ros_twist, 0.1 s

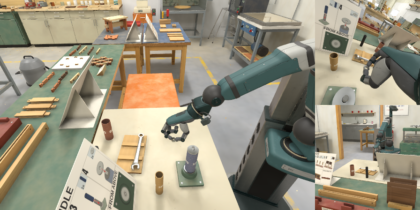R 293 -491 163, 26 0 -96, 6 -100 1, 5, tips 18 32 107, 18 60 108, 7 45 62. Base. Camera 762 -353 695, -74 -32 -59, -39 92 -1

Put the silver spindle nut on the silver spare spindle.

twist: {linear: {x: 0.008, y: 0.176, z: 0.068}, angular: {x: 0.00, y: 0.00, z: 0.18}}
gripper: {position: 0.000}
thumb: {thumb_x: 0.000, thumb_y: 0.000, thumb_z: 0.000}
index: {index_x: 0.000, index_y: 0.000, index_z: 0.000}
middle: {middle_x: 0.000, middle_y: 0.000, middle_z: 0.000}
cmd_vel: {linear: {x: 0.000, y: 0.000}, angular: {z: 0.00}}
